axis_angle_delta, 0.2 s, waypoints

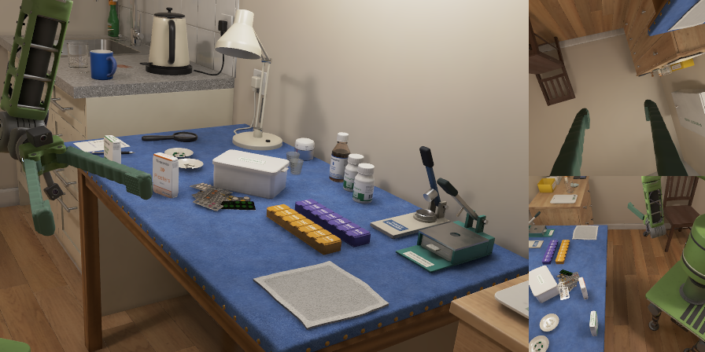R 581 2 239, 79 -61 -8, 61 78 14, 137. Camera 978 -770 596, -18 92 -34, 98 21 6

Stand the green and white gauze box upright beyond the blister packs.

position: -1.8 3.7 -0.4; rotation: 0.29 -0.62 -0.73 1.3; gripper: 9.7
